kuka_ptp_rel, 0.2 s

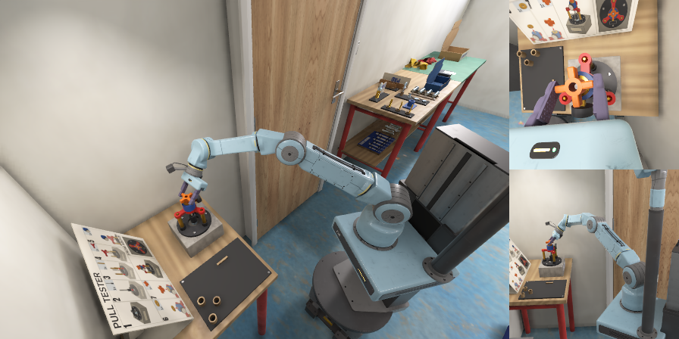R joints 31 60 14 45 14 68 84, 791 -222 229, 56 43 -71, 61 -79 0, 53. Torso joints 475. Base. Camera 625 420 870, -14 -74 -66, -98 20 -2

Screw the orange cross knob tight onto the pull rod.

PTP_REL {A1 -0.03, A2 -1.73, A3 -0.44, A4 3.71, A5 2.17, A6 -4.65, A7 2.72}
GRIP(43.6)
